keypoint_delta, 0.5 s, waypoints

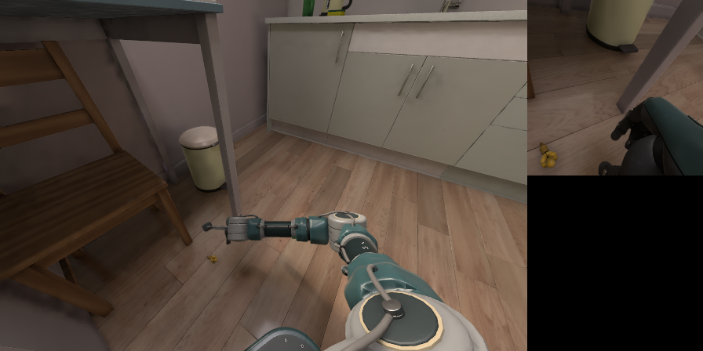R -152 689 408, -24 97 -9, -10 7 99, 18, tips 15 24 124, 15 70 126, 7 44 74, -10 40 66, -21 39 60. Base. Head -30 40. Camera 855, 0 64 76, 100 0 0

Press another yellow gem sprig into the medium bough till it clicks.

R414589463468496534504497529t500500500i500500501m500500500r500500500l500500500 B500500500
